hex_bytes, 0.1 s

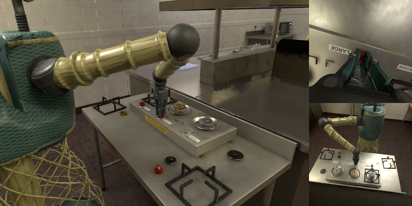R 22 545 1158, 0 100 0, -55 0 83, 12. Base. Camera 1475, -1 38 92, 100 3 0

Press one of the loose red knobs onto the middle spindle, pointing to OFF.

800800800800800800BB2800800800
